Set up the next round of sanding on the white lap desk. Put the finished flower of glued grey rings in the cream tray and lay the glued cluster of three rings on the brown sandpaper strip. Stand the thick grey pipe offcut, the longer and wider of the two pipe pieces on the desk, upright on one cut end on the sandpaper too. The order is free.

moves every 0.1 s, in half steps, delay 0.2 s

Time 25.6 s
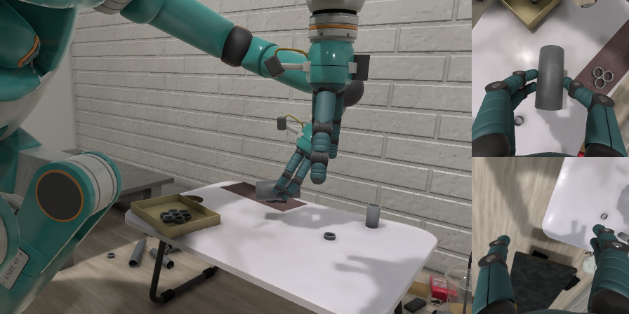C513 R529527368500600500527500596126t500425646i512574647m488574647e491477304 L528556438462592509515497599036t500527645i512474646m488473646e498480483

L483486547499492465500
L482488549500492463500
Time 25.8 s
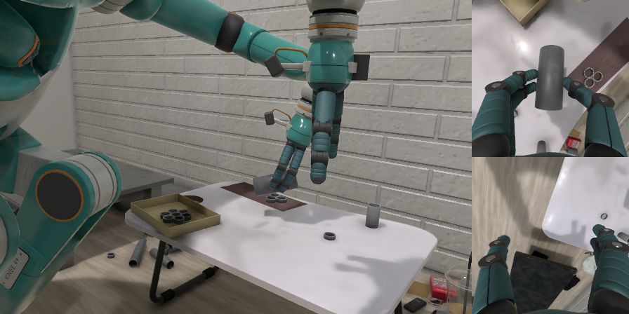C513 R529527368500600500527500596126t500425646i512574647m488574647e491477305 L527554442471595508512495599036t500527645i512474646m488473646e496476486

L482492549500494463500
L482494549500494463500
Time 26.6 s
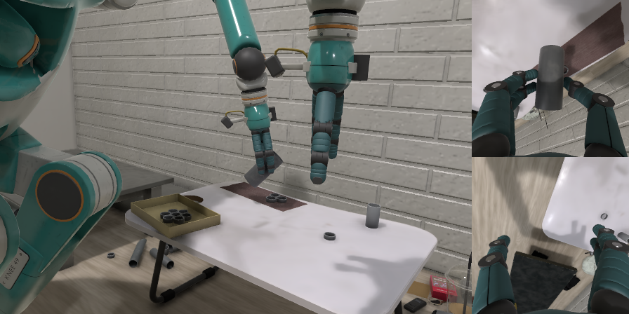C513 R529527368500600500527500596126t500425646i512574647m488574647e491477305 L520552462523597507499493600036t500527645i512474646m488473646e483434493

L486500544499494465500
L486498544500492463500
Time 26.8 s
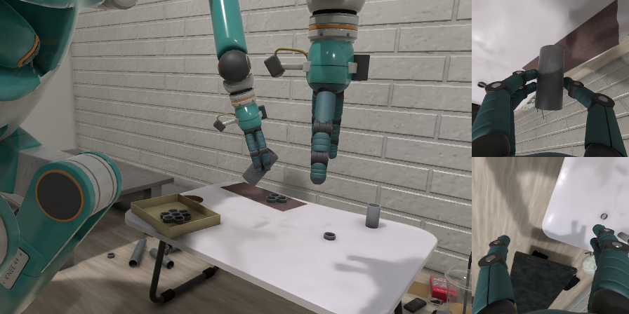C513 R529527368500600500527500596126t500425646i512574647m488574647e491477305 L518552467534594508495493600036t500527645i512474646m488473646e482431492

L486500544498492462500
L485504546498494462500
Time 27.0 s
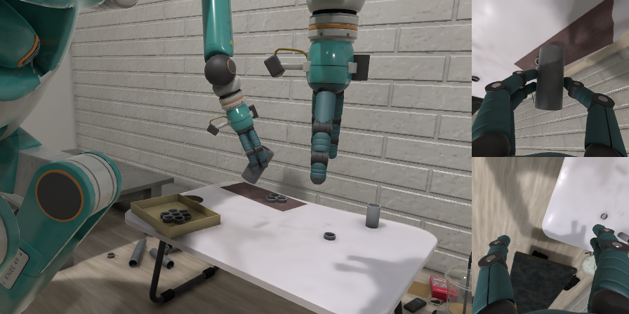C513 R529527368500600500527500596126t500425646i512574647m488574647e491477305 L517551472545589509492494600036t500527645i512474646m488473646e480430493

L485508546498494462500
L486514544500494463500
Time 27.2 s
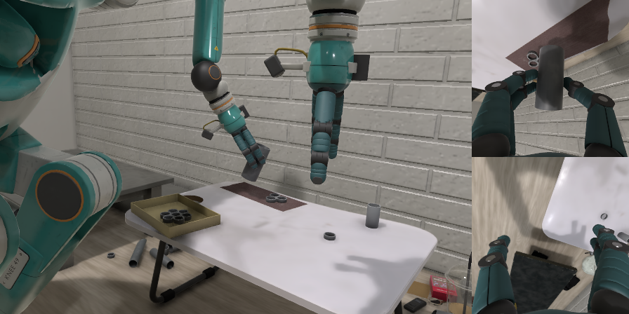C513 R529527368500600500527500596126t500425646i512574647m488574647e491477305 L515552478559580510488496599036t500527645i512474646m488473646e479434495

L487522536499494465500
L489532526500494470500
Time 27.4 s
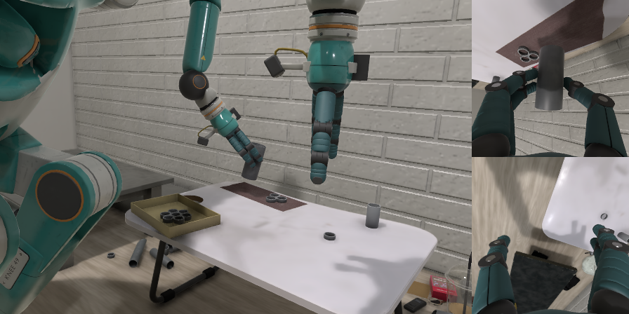C513 R529527368500600500527500596126t500425646i512574647m488574647e491477305 L514552482567573511486498599036t500527645i512474646m488473646e479436495

L494532515500496478500
L498524506
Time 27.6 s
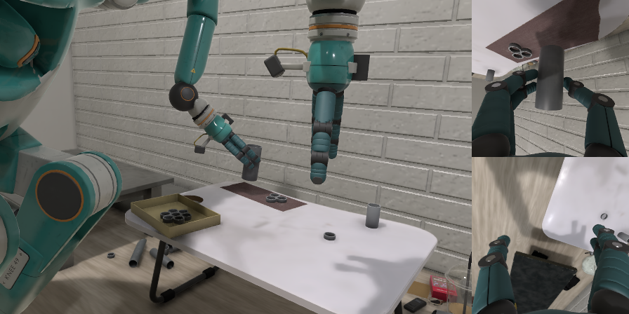C513 R529527368500600500527500596126t500425646i512574647m488574647e491477305 L513556486577563513483501599036t500527645i512474646m488473646e479448499

L499512502
L500504500
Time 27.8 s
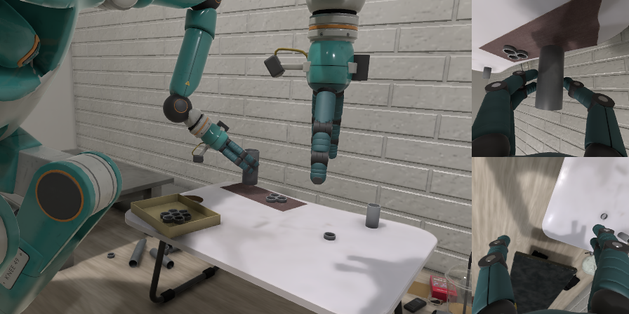C513 R529527368500600500527500596126t500425646i512574647m488574647e491477305 L513558487579560513482502598036t500527645i512474646m488473646e479452499

hold
hold
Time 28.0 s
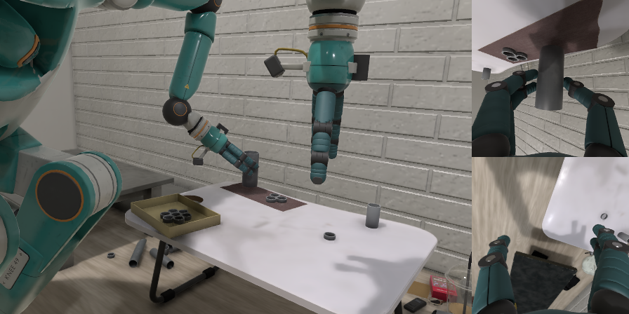C513 R529527368500600500527500596126t500425646i512574647m488574647e491477305 L512559487579559513482501598036t500527645i512474646m488473646e479454500

L500500500
hold
L500500500501500498500
hold
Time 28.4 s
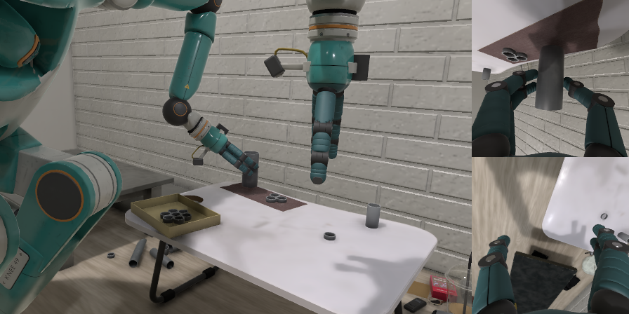C513 R529527368500600500527500596126t500425646i512574647m488574647e491477305 L512559487579559514482501598036t500527645i512474646m488473646e479454500

hold
L500510500
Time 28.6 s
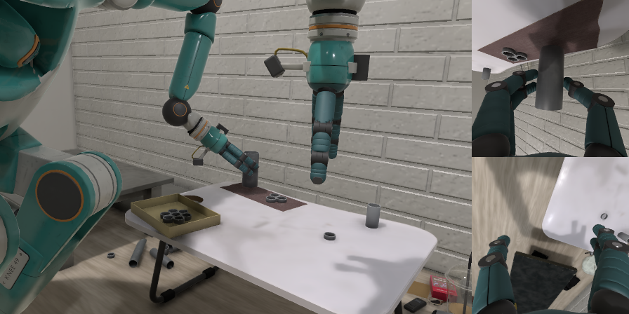C513 R529527368500600500527500596126t500425646i512574647m488574647e491477305 L512559487580559514482501598036t500527645i512474646m488473646e479454500

L500518500
L500518500
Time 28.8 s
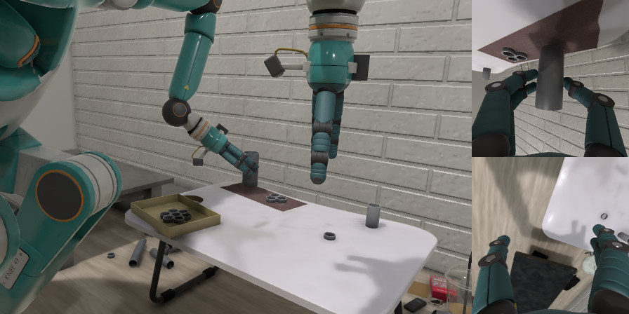C513 R529527368500600500527500596126t500425646i512574647m488574647e491477305 L513559487580559514482501598036t500527645i512474646m488473646e479454500

L500510500
L500504500
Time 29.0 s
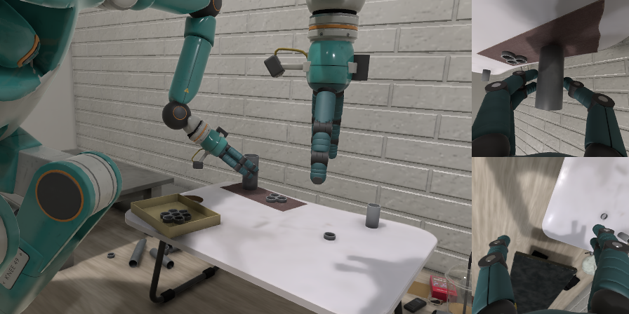C513 R529527368500600500527500596126t500425646i512574647m488574647e491477305 L513562487580559514482501598036t500527645i512474646m488473646e479457500

hold
hold
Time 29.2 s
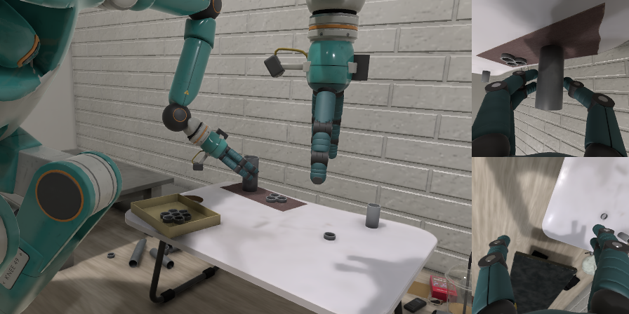C513 R529527368500600500527500596126t500425646i512574647m488574647e491477305 L513562487580559514482501598036t500527645i512474646m488473646e479457500

Lt500491498i500508498m500507498
Lt500497499i500503499m500503499
Lt500501500i500499500m500499500
Lt500502500i500498500m500498500
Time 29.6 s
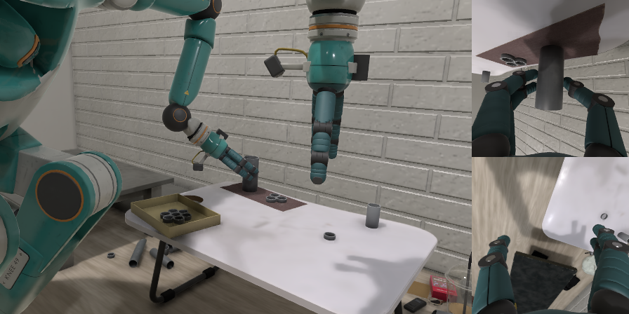C513 R529527368500600500527500596126t500425646i512574647m488574647e491477305 L513562487580559514482501598036t500527645i512474646m488473646e479458500

Lt500503500i500496500m500496500
Lt500504500i500495500m500496500
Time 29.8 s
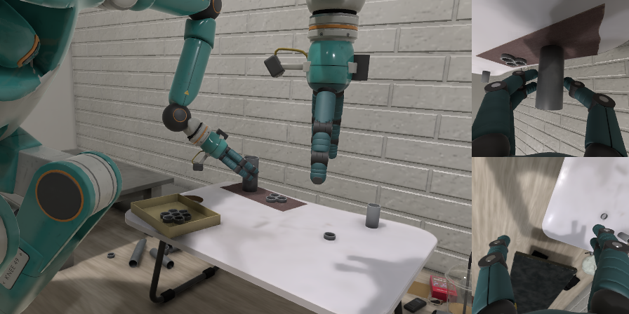C513 R529527368500600500527500596126t500425646i512574647m488574647e491477305 L513562487580559514482501598039t500529646i512473646m488472646e479458500

Lt500507500i500493500m500493500
Lm500495500
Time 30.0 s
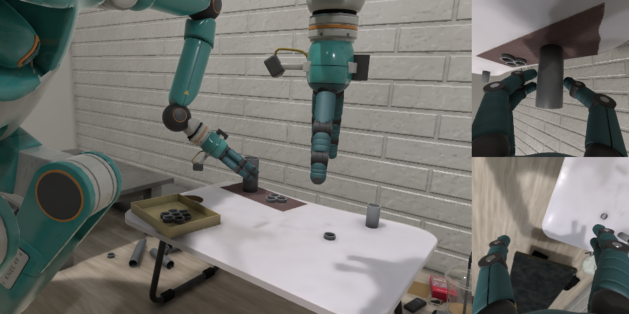C513 R529527368500600500527500596126t500425646i512574647m488574647e491477305 L513562487580559514482501598042t500530646i512471646m488470646e479458500

hold
hold
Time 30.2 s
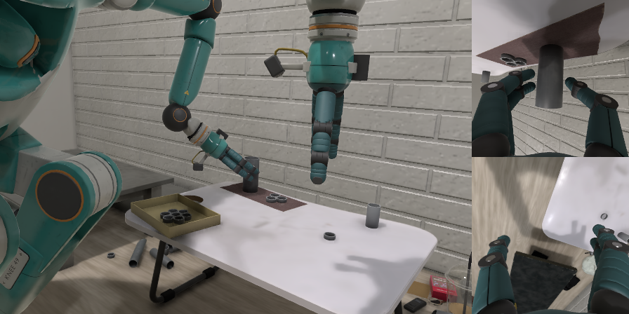C513 R529527368500600500527500596126t500425646i512574647m488574647e491477305 L513562487580559514482501598049t500534646i512467646m488467646e479458500

L498500499t500504500i500496500m500496500
L490492498t500512500i500488500m500488500
L480482496t500514500i500486500m500486500
